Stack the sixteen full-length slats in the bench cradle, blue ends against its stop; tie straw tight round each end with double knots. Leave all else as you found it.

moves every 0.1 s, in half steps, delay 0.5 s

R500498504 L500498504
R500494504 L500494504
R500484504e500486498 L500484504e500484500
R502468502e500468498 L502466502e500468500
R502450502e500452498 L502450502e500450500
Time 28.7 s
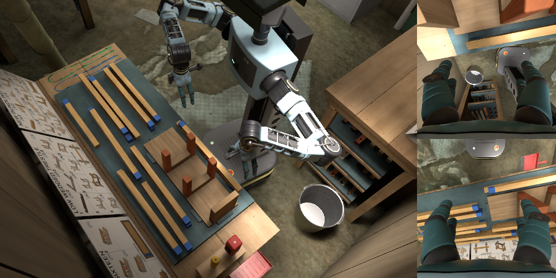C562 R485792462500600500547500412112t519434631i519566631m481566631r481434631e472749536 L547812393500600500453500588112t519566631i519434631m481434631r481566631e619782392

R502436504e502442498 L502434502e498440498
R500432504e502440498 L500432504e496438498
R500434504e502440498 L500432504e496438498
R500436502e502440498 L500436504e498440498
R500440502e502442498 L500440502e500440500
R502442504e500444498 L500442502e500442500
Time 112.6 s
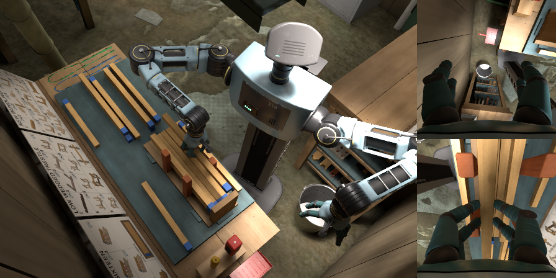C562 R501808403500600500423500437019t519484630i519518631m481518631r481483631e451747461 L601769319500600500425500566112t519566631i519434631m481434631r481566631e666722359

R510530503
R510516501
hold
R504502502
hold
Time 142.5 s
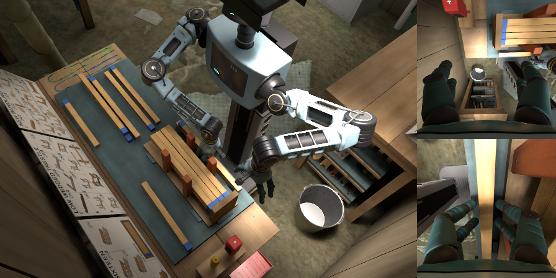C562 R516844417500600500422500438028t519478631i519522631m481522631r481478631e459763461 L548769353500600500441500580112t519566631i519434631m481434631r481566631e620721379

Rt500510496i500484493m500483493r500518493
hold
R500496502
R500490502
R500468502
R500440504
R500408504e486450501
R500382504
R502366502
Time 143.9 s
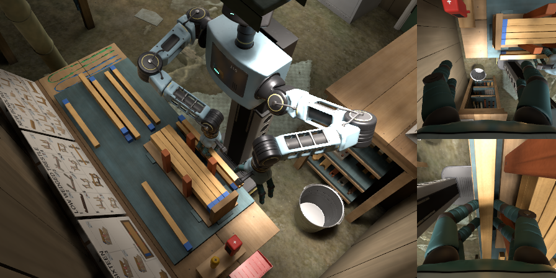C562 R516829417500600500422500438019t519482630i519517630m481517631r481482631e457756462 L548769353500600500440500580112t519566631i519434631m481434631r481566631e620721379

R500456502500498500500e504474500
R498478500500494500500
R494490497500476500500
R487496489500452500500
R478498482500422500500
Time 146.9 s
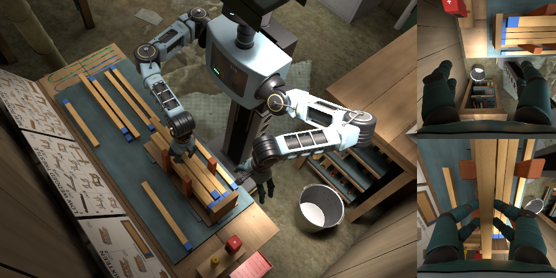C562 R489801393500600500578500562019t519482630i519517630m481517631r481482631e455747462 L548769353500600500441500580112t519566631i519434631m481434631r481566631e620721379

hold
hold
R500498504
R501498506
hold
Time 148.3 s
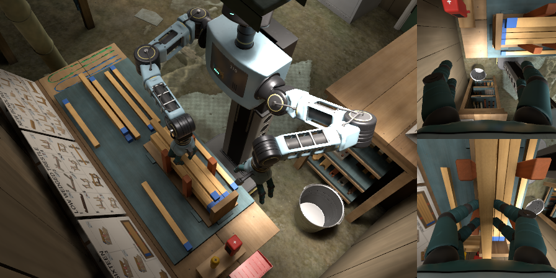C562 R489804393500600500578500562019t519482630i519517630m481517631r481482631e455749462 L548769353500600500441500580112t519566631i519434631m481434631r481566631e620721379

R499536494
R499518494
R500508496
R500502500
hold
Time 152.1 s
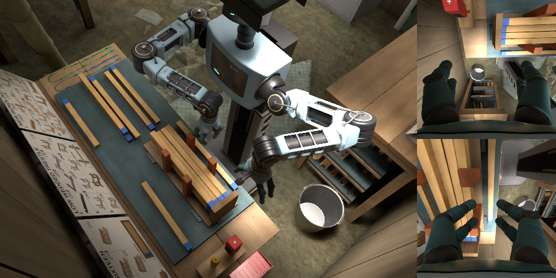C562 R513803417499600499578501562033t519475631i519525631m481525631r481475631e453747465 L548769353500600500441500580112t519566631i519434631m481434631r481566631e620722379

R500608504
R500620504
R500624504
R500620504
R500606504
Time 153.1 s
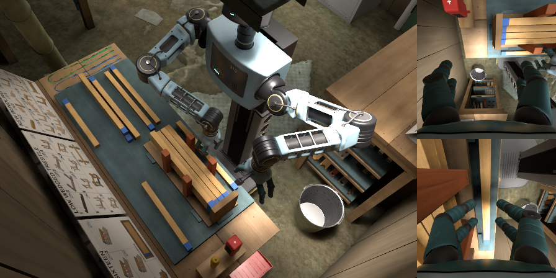C562 R515835419500600501578499562033t519475631i519525631m481525631r481475631e456763464 L548769353500600500441500580112t519566631i519434631m481434631r481566631e620722379

hold
hold
R500514502e504498498
R500528502
R500536502
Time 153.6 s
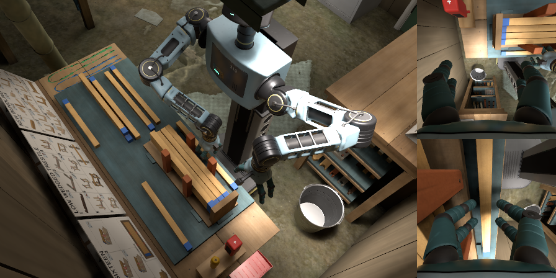C562 R515842419500600500578500562033t519475631i519525631m481525631r481475631e457766464 L548769353500600500441500580112t519566631i519434631m481434631r481566631e620722379

R500536504
R498528504
R498520502
R500512502
hold
hold
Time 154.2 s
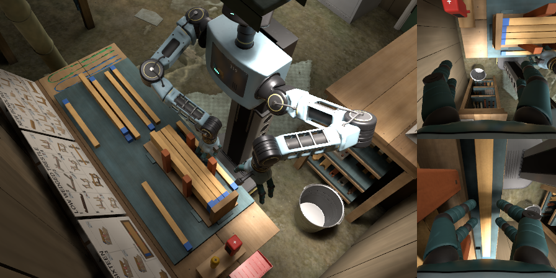C562 R515847419500600500578500562033t519475631i519525631m481525631r481475631e458767463 L548769353500600500440500580112t519566631i519434631m481434631r481566631e620721379

hold
Rt500505500i500495500m500495500r500505500
hold
Rt500505500m500495500
Rt500505500i500495500m500495500r500505500
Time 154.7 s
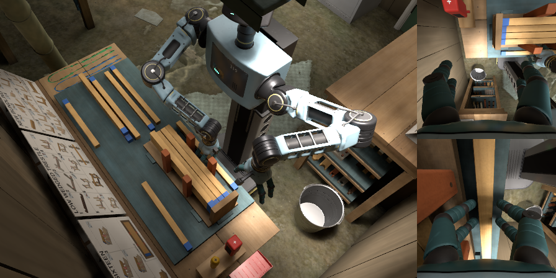C562 R515850419500600500578500562033t519475631i519525631m481525631r481475631e459769463 L548769353500600500441500580112t519566631i519434631m481434631r481566631e620721379

Rt500505500i500496500m500495500
Rt500501500i500496500m500495500r500505500
Rt500503499i500497499m500496499r500503499
R500500504t500507497i500491497m500490496r500509497
Rt500512495i500485494m500484493r500515494
Ri500484494m500483493r500516494
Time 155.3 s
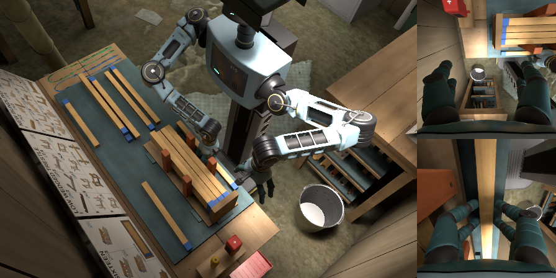C562 R515850419500600500578500562022t519481631i519519631m481519631r481481631e459769463 L548769353500600500441500580112t519566631i519434631m481434631r481566631e620721379

hold
R500492502
R500482502
R500456502
R500428504
R500398504
R500376502
R500362502
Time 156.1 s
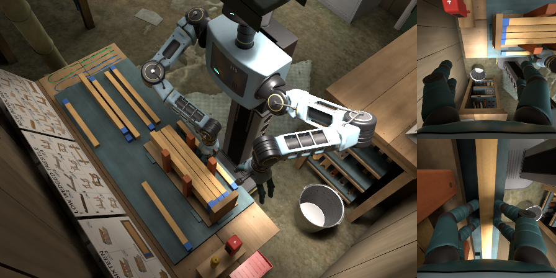C562 R515850419500600500578500562019t519483631i519518631m481517631r481482631e458769464 L548769353500600500441500580112t519566631i519434631m481434631r481566631e620721379

R500358504
R500358504e492434499
R502362504e494434499
R502380504
R500404504
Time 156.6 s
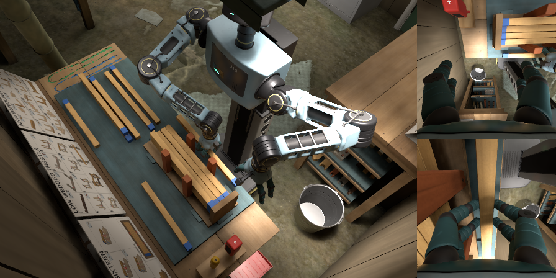C562 R515836419500600500578500562019t519483630i519518631m481517631r481482631e455762464 L548769353500600500440500580112t519566631i519434631m481434631r481566631e620721379

R500436502
R498464500
R491484489
R479494472
R460496444
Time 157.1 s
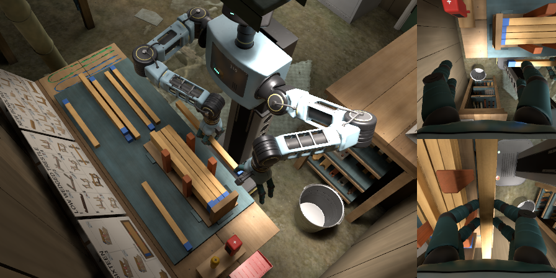C562 R515808419500600499578500562019t519483630i519518631m481517631r481482631e453750464 L548769353500600500441500580112t519566631i519434631m481434631r481566631e620721379

R442498422
R437498414
R439500420
R456498444
R475500468
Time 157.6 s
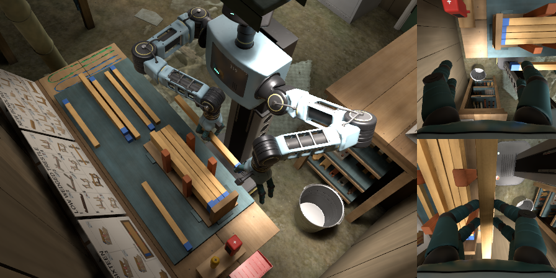C562 R514800417500600500578500562019t519483630i519518631m481517631r481482631e453746464 L548769353500600500441500580112t519566631i519434631m481434631r481566631e620721379

R489504487
R496510498
R498516502
R500520502
R500516502
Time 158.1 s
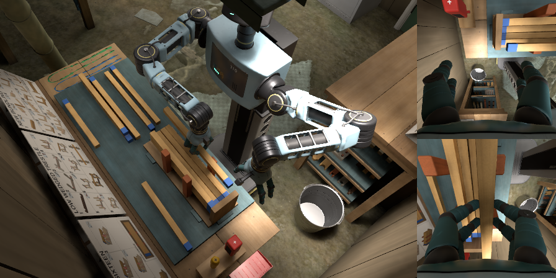C562 R503800401501600501578499562019t519483630i519518631m481517631r481482631e456747462 L548769353500600500441500580112t519566631i519434631m481434631r481566631e620721379

hold
Rt500509497
hold
hold
R507516509500498500500e502500498
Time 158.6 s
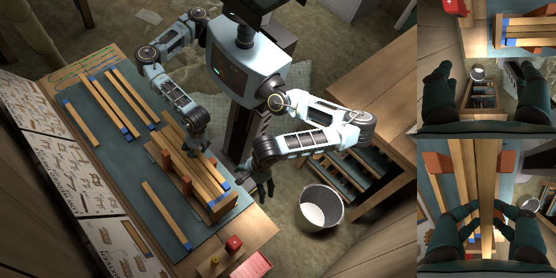C562 R501803400500600500578500562019t519483630i519518631m481517631r481482631e456748462 L548769354500600500441500580112t519566631i519434631m481434631r481566631e620721379

R511538513500496500500
R509564513
R507580509
R503584506
R502574504
R506554503
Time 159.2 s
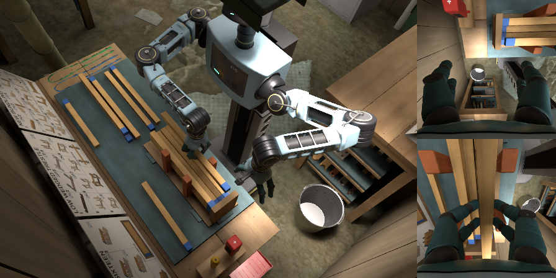C562 R501805400500600500578500562019t519483631i519518631m481517631r481482631e456749462 L548769353500600500441500580112t519566631i519434631m481434631r481566631e620721379

R510536503
R510520503
hold
hold
hold
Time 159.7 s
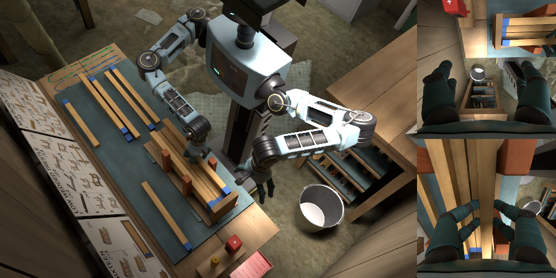C562 R503819401500600501577500564019t519483631i519518631m481517631r481482631e457755461 L548769353500600500441500580112t519566631i519434631m481434631r481566631e620721379

hold
hold
hold
R502498504
hold
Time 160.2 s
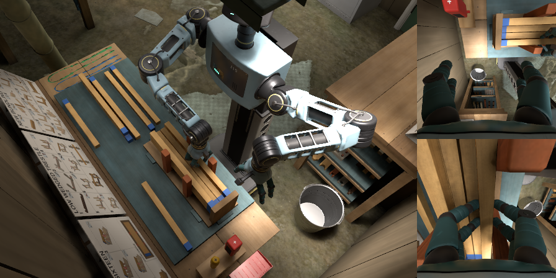C562 R504824401500600500577500563019t519483631i519518631m481517631r481482631e458758461 L548769353500600500441500580112t519566631i519434631m481434631r481566631e620721379

hold
Rt500505499i500492497m500492497r500508497
Rt500501500i500501500m500501500r500501500
Rt500498500i500502500m500502500r500498500
Rt500496500i500504500m500504500r500496500
Rt500494500i500506500m500507500r500494500
Rt500494500m500506500r500494500
Rt500497500r500497500
hold
R500496504
R500488504
R500466504
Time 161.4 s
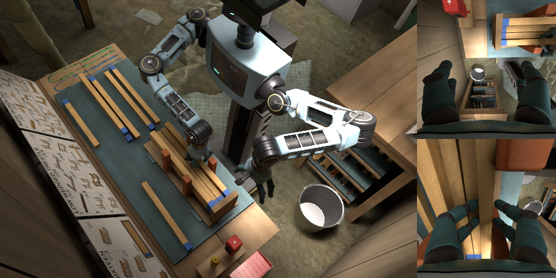C562 R504824401500600500577500564029t519477631i519522631m481522631r481477631e458758461 L548769353500600500440500580112t519566631i519434631m481434631r481566631e620721379

R498436504
R489410515e485454508
R475396535e464444526
R452406565
R426432598
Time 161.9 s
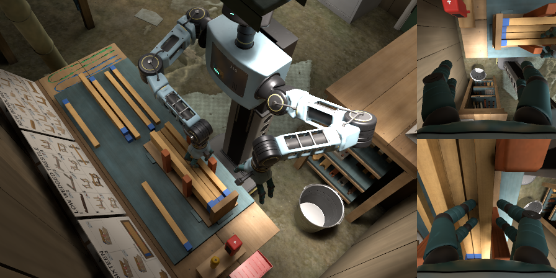C562 R504823401500600500577500564034t519475631i519525631m481525631r481475631e458758461 L548769353500600500441500580112t519566631i519434631m481434631r481566631e620721379

R404458624
R394480640
R389492648
R389496650e435496670
R389498650e451496686
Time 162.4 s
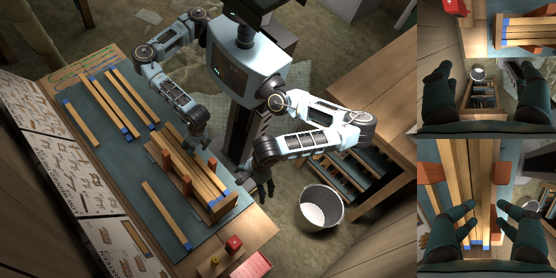C562 R498805409500600499577501563034t519475631i519525631m481525631r481475631e449748468 L548769353500600500441500580112t519566631i519434631m481434631r481566631e620721379

R389500650e473498692
R387510650504502502500e494506700
R387522650e518510699
R387548650e544518695
R389580652e563518686
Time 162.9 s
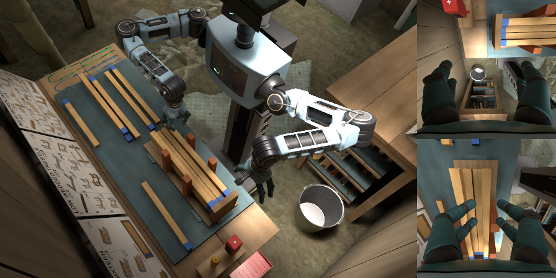C562 R476802436500600499577501564034t519475631i519525631m481525631r481475631e433748501 L548769354500600500440500580112t519566631i519434631m481434631r481566631e620721379

R389608652
R389626652
R391632650
R393632648502502502500
R405618632
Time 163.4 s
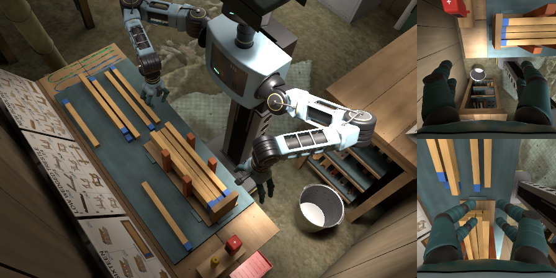C562 R453809465500600499578500563034t519475631i519525631m481525631r481475631e437750541 L548769354500600500440500580112t519566631i519434631m481434631r481566631e620721379

R425594608
R449564576
R472536543
hold
hold
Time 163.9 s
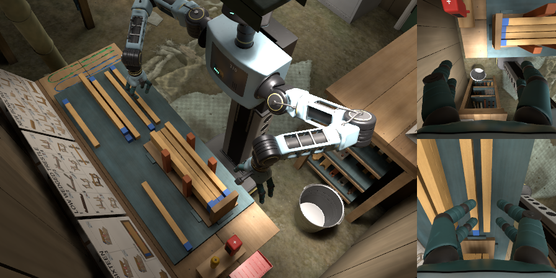C562 R434832491501600500578499562034t519475631i519525631m481525631r481475631e449752560 L548769354500600500440500580112t519566631i519434631m481434631r481566631e620722379

hold
hold
hold
hold
hold
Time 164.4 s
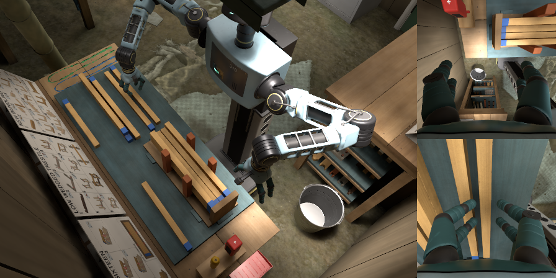C562 R425842503500600500578500562034t519475631i519525631m481525631r481475631e453752564 L548769354500600500441500580112t519566631i519434631m481434631r481566631e620722379

R502500500
hold
hold
R502500500
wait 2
R502510502
R502522502
R502532504
R502534502
R500528502
R500520500
hold
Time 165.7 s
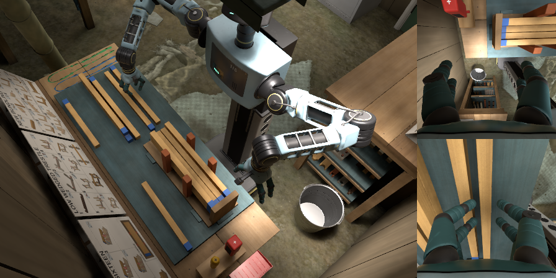C562 R425843503500600500578500562034t519475631i519525631m481525631r481475631e453752564 L548769354500600500441500580112t519566631i519434631m481434631r481566631e620722379

hold
hold
Rt499499500r500499500
hold
hold
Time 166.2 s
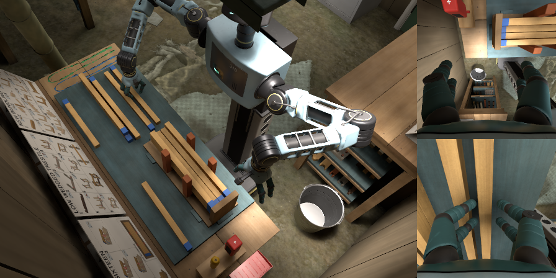C562 R425849503500600500578500562034t519475631i519525631m481525631r481475631e451754562 L548769354500600500441500580112t519566631i519434631m481434631r481566631e620722379

R502500502t500505500i500495500m500495500r500504500
hold
Rm500495500r500505500
Ri500495500m500495500r500505500
Rt500499500i500495500m500495500r500504500
Rm500495500r500505500
Rt500501500i500499500m500499500r500501500
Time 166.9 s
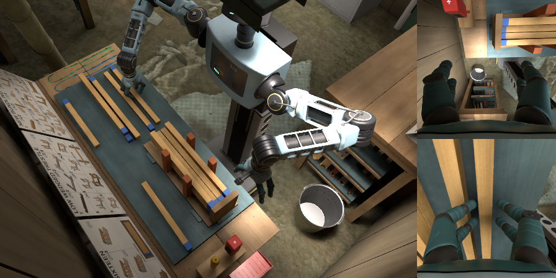C562 R425849503500600500578500562030t518477631i519523631m481524631r481477631e451754562 L548769354500600500441500580112t519566631i519434631m481434631r481566631e620722379

Rt500506499i500494498m500493498r500507498
Rt500510497i500488495m500487495r500513495
Rt500511496i500484493m500483493r500517493
R502496500
R502490502
R502468502i500485494
